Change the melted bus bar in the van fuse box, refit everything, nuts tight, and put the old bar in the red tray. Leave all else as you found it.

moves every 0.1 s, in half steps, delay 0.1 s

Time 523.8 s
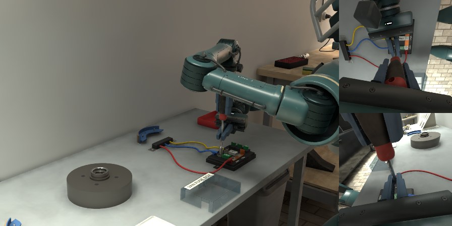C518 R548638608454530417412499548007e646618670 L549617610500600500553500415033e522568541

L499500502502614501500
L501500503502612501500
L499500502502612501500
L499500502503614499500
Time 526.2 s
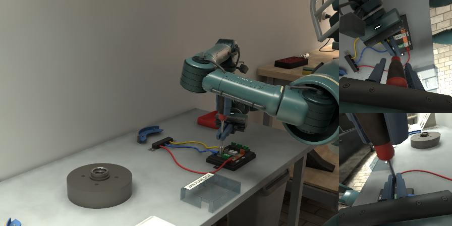C518 R548638608454530417412500548006e646618670 L549617610501600500547499411046e522568541

L500500500498384499500
L500498500499384502500
L500500500499382502500
L500500500500382500500
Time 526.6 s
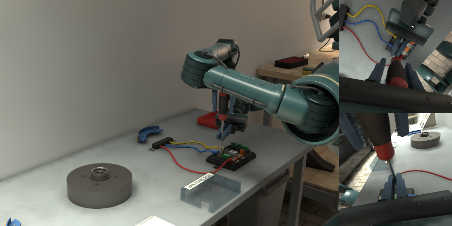C518 R548638608454530417412500548006e646618670 L549617610501600499598499479046e522564540

L500500500500384500500e506476496
L500500500500384500500
L500498500498384499500
L501500498498384499500
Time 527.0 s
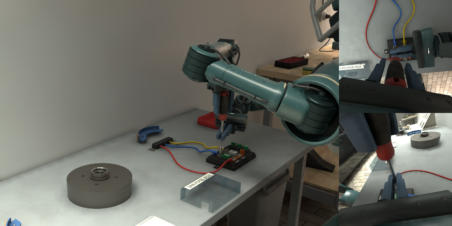C518 R548638608454530417412500548006e646618670 L549617610501600500578500563046e524560540

L500500500499384502500
L502500501499384502500
L500500500498382499500
L500500500500384500500e512474499
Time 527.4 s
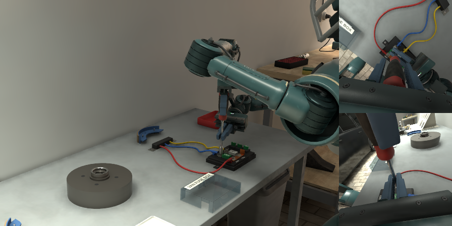C518 R548638608454530417412500548006e646618670 L549617610500600499501501600046e525556540

L501500498500384500500
L501498498500392500460
L500500500500432500460
L500500500498478499460
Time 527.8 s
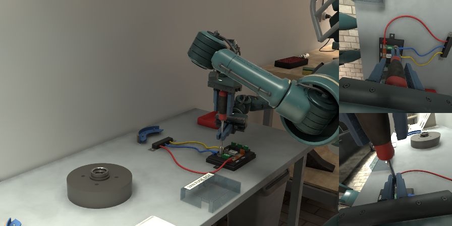C518 R548638608454530417412500548006e646619670 L549617610501600500424500565042e527551539

L500500500500498500467
L500500500500500500500
hold
hold
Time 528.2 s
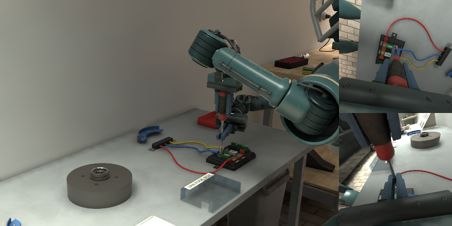C518 R548638608454530417412500548006e646618670 L549617610501600500418501557030e528550539

hold
L499500502500524500500
L501500503498552499500
L501500503500578500500
L502500501500600500500
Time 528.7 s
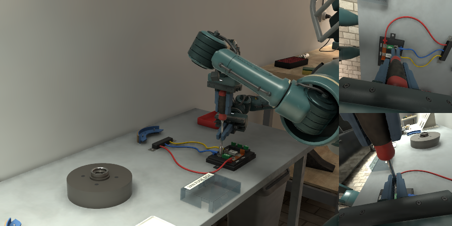C518 R548638608454530417413500549007e646619670 L549617610501600499430501571030e527551540

L500500500501610498500
L500500500501612498500e492516499
L501500498501612498500
L503500499501614498500
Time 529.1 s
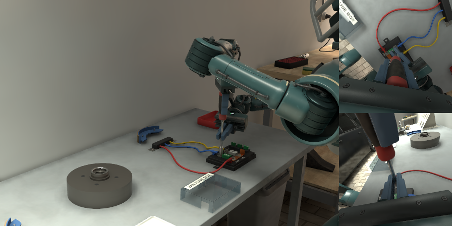C518 R548638608454530417413500548007e646618670 L549617610500600499502501600030e525556540

L500500500501614498500
L500500500501612498500
L500500500500612500500
L500500500502612501500
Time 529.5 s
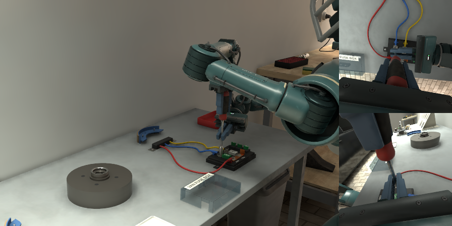C518 R548638608454530417413500548007e646618670 L549617610500600499577500563030e524560540

L500500500503614499500e495510496
L500500500501612498500
L500500500500610500500
L500500500502614501500
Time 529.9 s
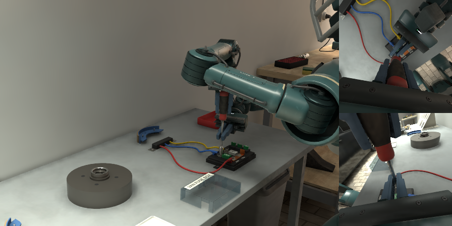C518 R548638608454530417412500548007e646618670 L549617610500600500599500484030e523563540

L498500499503614499500
L500500500501612498500
L499500502500612500500
L499500502500614500500
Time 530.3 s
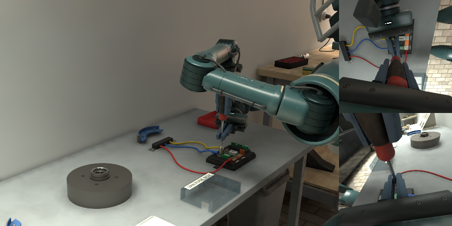C518 R548638608454530417412500548007e646618670 L549617610501600500553500415030e522568540

L500500500503612499500e498508499
L500500500503614499500
L501500503502614501500
L501500503500612500500
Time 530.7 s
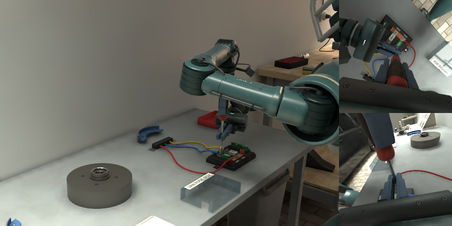C518 R548638608454530417413500548007e646618670 L549617610502600500470500405030e521570541

L499500502503612499500
L500500500503612499500
L502500501503614499500
L501500503502604501516e501500503
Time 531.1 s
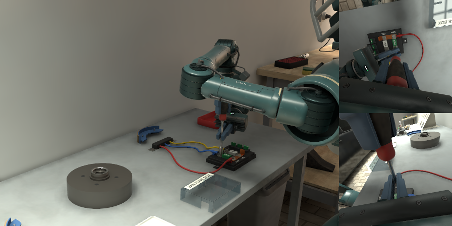C518 R548638608454530417413500548007e646618670 L549617610501600499408501460030e521573542

L501500503500564500500
L500500500501522498500
hold
L500500500500492500500
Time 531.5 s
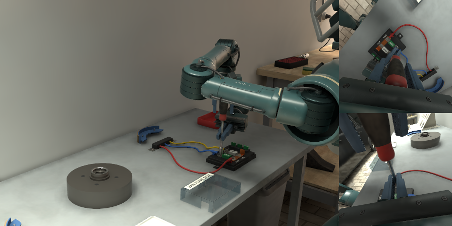C518 R548638608454530417412500548006e646618670 L549617611501600499400501509046e521573542

L502500501499450502500
L500500500499406502500
L501500498500388500500
L501500498500382500500
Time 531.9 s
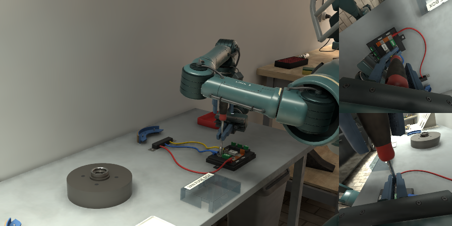C518 R548638608454530417412500548006e646618670 L549617611501600499404501473046e521573542

L500498500500382500500
L498498499500384500500
L498500499500384500500e502484496
L500500500498384499500
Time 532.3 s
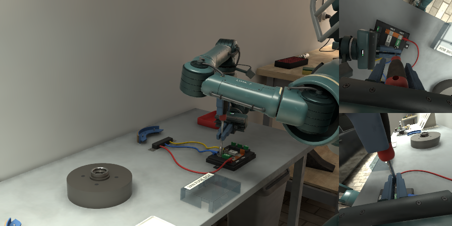C518 R548638608454530417412500548006e646618670 L549617610501600500460500408046e521571541

L500500500498382499500
L500502500500384500500
L500500500500384500500
L501498498498382499500e503480497
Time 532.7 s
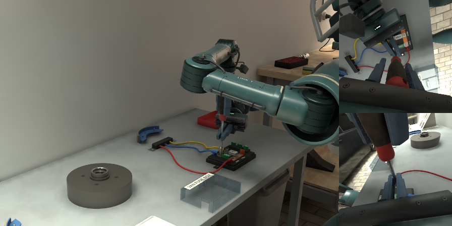C518 R548638608454530417412500548006e646618670 L549617610501600500545499411046e522568541

L500500500498382499500
L500500500499384502500
L500500500499382502500
L500500500500382500500
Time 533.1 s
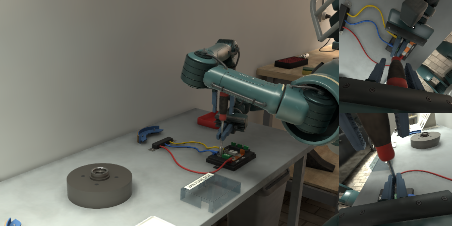C518 R548638608454530417412500548006e646618669 L549617610501600499598499479046e522564540

L500500500500382500500
L501500498498384499500e506478496
L501500498498384499500
L500498500500384500500
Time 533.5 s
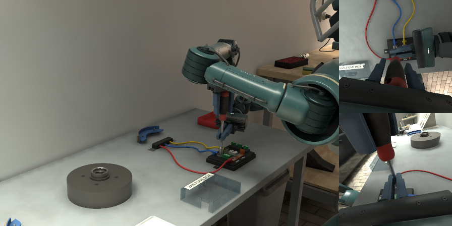C518 R548638608454530417412500548006e646618669 L549617610501600500578500563046e523561540

L500500500499384502500
L500500500497382501500
L500500500500384500500
L498500499500384500500e511472496
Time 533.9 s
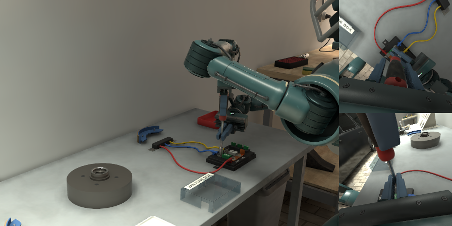C518 R548638608454530417412500548006e646618670 L549617610501600499501501600046e525556540

L499500497498384499500
L500498500500392500460
L500500500500432500460
L500500500500476500460
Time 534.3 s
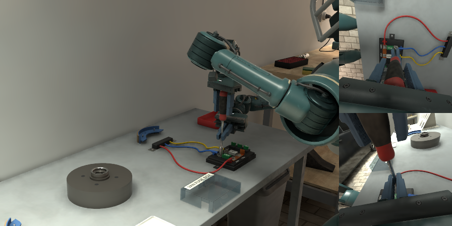C518 R548638608454530417412500548006e646618670 L549617610501600500425501566040e527551539

hold
hold
L500500500
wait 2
L500500500500524500500
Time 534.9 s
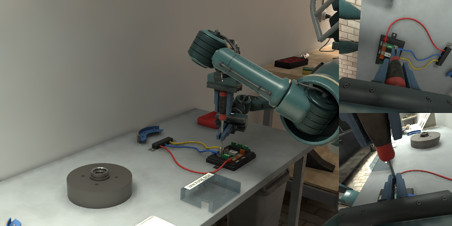C518 R548638608454530417412500548006e646618670 L549617610501600500418501558032e527550539

L499500502500548500500
L499500502500568500500
L500500500500584500500
L500500500501590498500
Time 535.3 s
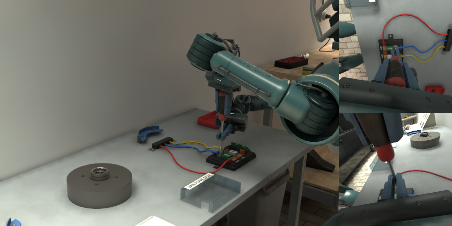C518 R548638608454530417413500548007e646618670 L549617610501600499448501586032e526552539

L500500500501590498500
L502500501500592500500
L502500501500592500500
L502500501501592498500
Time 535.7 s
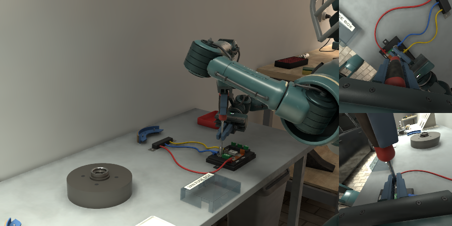C518 R548638608454530417412500548007e646618670 L549617610501600499515501599032e525557540

L500500500501590498500e496512500
L502500501501590498500
L502500501500590500500
L502500501500592500500
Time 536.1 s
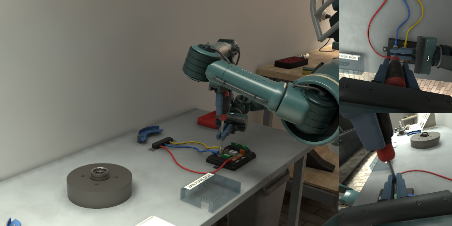C518 R548638608454530417412500548007e646618670 L549617610501600499574500567032e524560540

L500500500501592498500
L500500500501592498500
L500500500501590498500
L502500501500590500500e498506499
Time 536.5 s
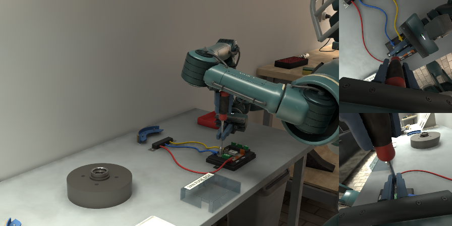C518 R548638608454530417412500548007e646618670 L549617611501600499600499504032e523564541

L502500501500592500500
L502500501500592500500
L500500500501590498500
L500500500501592498500
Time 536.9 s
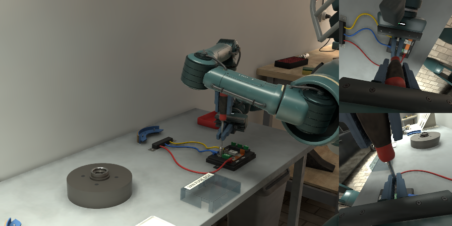C518 R548638608454530417412500548007e646618670 L549617611500600499580499439032e522566541

L501500498503592499500
L500500500503592499500
L500500500500592500500
L500500500500592500500e499506502
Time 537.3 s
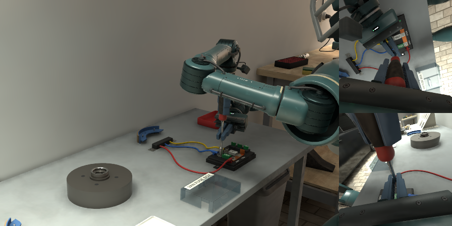C518 R548638608454530417413500548007e646618670 L549617610500600500523499403032e522569541

L500500500501592498500
L500500500503596499500
L500500500502592501500
L500500500502570501500
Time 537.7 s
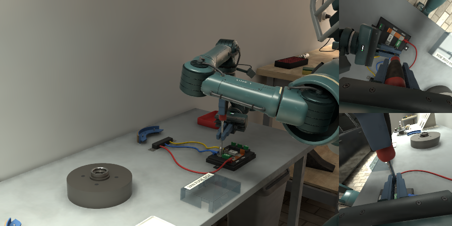C518 R548638608454530417413500548007e646618669 L549617610501600500457500410032e521571541

L500500500500548500500
L500500500500540500500
R500500500 L500500500500494500500
hold
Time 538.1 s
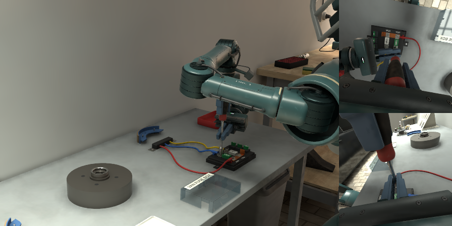C518 R548638608454530417412500548007e646618669 L549617610501600499433500426032e521572541

hold
hold
hold
R500500500500500500517
hold
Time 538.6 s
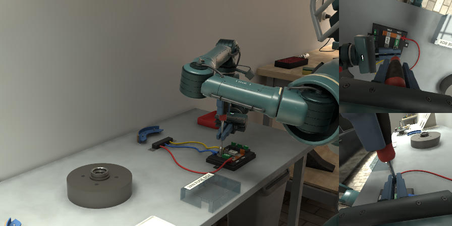C518 R548638608454530416412500548007e646618669 L549617610501600499439500421032e521572542

hold
hold
R501500503
R505496509 L500494500
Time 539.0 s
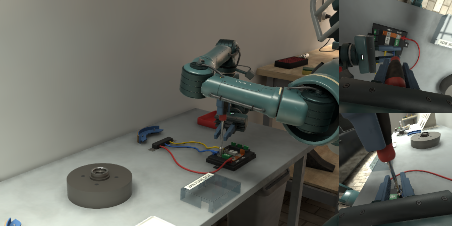C518 R548638608454530416412500548024e646618669 L549618610501600499439500421032e521572541

R511492520 L500486500
R520488535 L500478500
R527486547500500500518 L500474500
R538486558 L502478501
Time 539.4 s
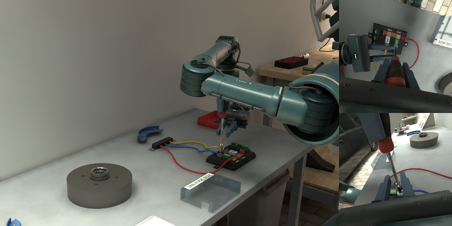C518 R551636614454530417412500548024e649617671 L549614610501600499439500421032e521571541

R543488565 L502484501500494500500
R539494555 L500490500503456497500
R529496539 L498496499504416495500
R514498517 L498500499503400493500
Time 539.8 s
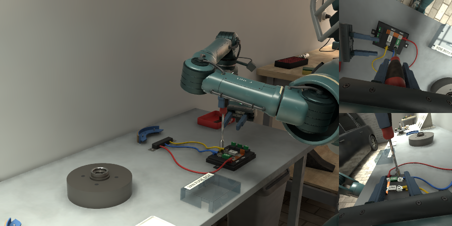C518 R560634626454530417412500548042e659615674 L549611610502600501459502409032e521569541

L499500502501396492500e499490488
L498500504500396491500
R500500500 L498498504498396490500
L499498502497396488500
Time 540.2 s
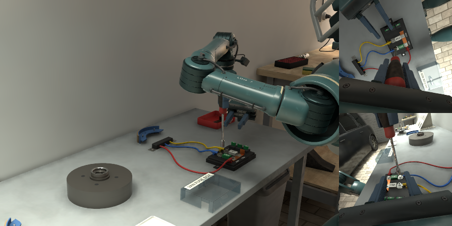C518 R561634628454530417412500548042e661615674 L549611611505600504536502407032e521568539

L497500501496396489500
L497502503496396489500e500488491
L498500504495398487500
L499498502493396486500
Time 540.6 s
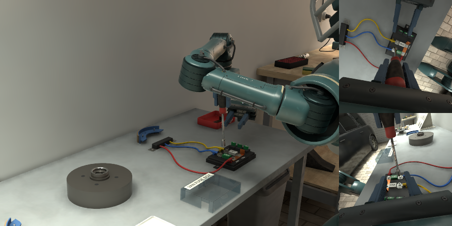C518 R561634628454530417412500548042e661615674 L549611611510599507592494460032e521566536

L499500502491398485500
L499500502491398485500e500486489
L497500503489396484500
L497500501488396482500
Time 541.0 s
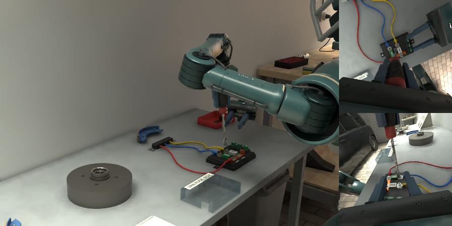C518 R561634628454530417412500548042e661614674 L548611612514599510592483536032e521564534

L499502502488396482500
L499502502487400481500
L499500502485400480500e504482491
L499500502485398480500
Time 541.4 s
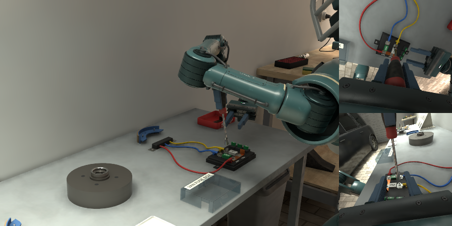C518 R561634628454530417412500548042e661614674 L548612612519597513536480591032e520562532

L499500502484406482500
L500500500490442487500
L500500500497480497500
hold
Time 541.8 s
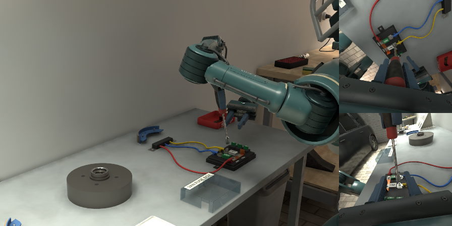C518 R561634628454530416412500548042e661615674 L548612612521596516481488598032e521559530

hold
L500502500
L500508500
L500512500
L499514497
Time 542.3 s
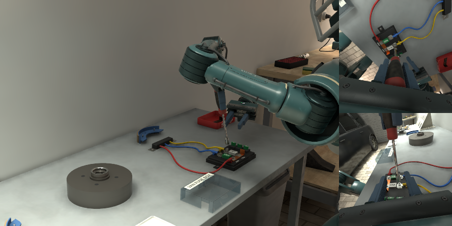C518 R561634628454530417412500548042e661614674 L548613612521597516481488597032e521559530

L499510497
L500508500
L500508500
L500508500
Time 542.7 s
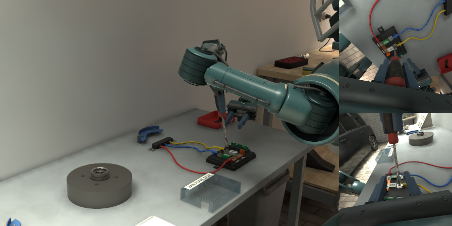C518 R561634628454530417412500548042e661614674 L548615612521597516481488597032e521560530

hold
L500504500
L500504500
L500504500
